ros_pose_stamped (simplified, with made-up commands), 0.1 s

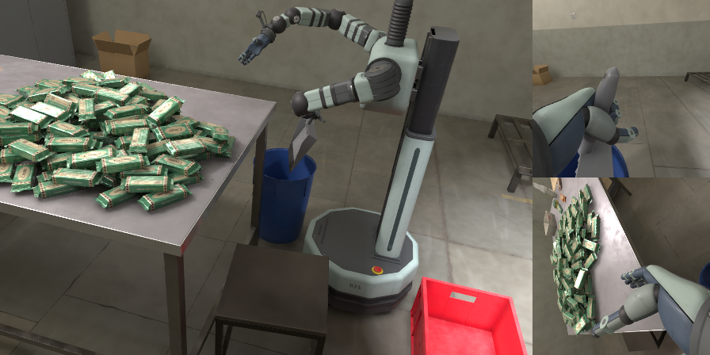R 604 -31 1023, 7 100 0, 56 -4 -83, 81, tips 13 -11 103, 18 89 104, 3 90 105, -10 91 102. L 293 -261 690, -64 -39 -66, -43 90 -11, 0, tips 12 -19 105, 16 -29 61, 5 -27 63, -3 -24 66. Camera 112 1652 1544, 18 -82 -54, -96 -26 7
right_pose: {position: {x: 0.6036, y: -0.0310, z: 1.0233}, orientation: {x: -0.683, y: -0.181, z: -0.231, w: 0.669}}
right_gripper: {position: 0.0806}
right_thumb: {thumb_x: 0.0126, thumb_y: -0.0105, thumb_z: 0.1032}
right_index: {index_x: 0.0177, index_y: 0.0890, index_z: 0.1043}
right_middle: {middle_x: 0.0034, middle_y: 0.0898, middle_z: 0.1052}
right_ring: {ring_x: -0.0104, ring_y: 0.0908, ring_z: 0.1016}
left_pose: {position: {x: 0.2928, y: -0.2605, z: 0.6900}, orientation: {x: 0.180, y: -0.893, z: 0.140, w: 0.388}}
left_gripper: {position: 0.0000}
left_thumb: {thumb_x: 0.0122, thumb_y: -0.0187, thumb_z: 0.1049}
left_index: {index_x: 0.0162, index_y: -0.0290, index_z: 0.0607}
left_middle: {middle_x: 0.0051, middle_y: -0.0272, middle_z: 0.0632}
left_ring: {ring_x: -0.0031, ring_y: -0.0245, ring_z: 0.0656}

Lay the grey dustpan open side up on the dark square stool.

right_pose: {position: {x: 0.6037, y: -0.0308, z: 1.0233}, orientation: {x: -0.683, y: -0.181, z: -0.231, w: 0.669}}
right_thumb: {thumb_x: 0.0125, thumb_y: -0.0103, thumb_z: 0.1033}
right_middle: {middle_x: 0.0033, middle_y: 0.0896, middle_z: 0.1053}
right_ring: {ring_x: -0.0106, ring_y: 0.0909, ring_z: 0.1021}
left_pose: {position: {x: 0.2929, y: -0.2597, z: 0.6902}, orientation: {x: 0.179, y: -0.895, z: 0.139, w: 0.385}}
left_thumb: {thumb_x: 0.0125, thumb_y: -0.0194, thumb_z: 0.1049}
left_index: {index_x: 0.0172, index_y: -0.0309, index_z: 0.0578}
left_middle: {middle_x: 0.0049, middle_y: -0.0270, middle_z: 0.0610}
left_ring: {ring_x: -0.0026, ring_y: -0.0242, ring_z: 0.0640}
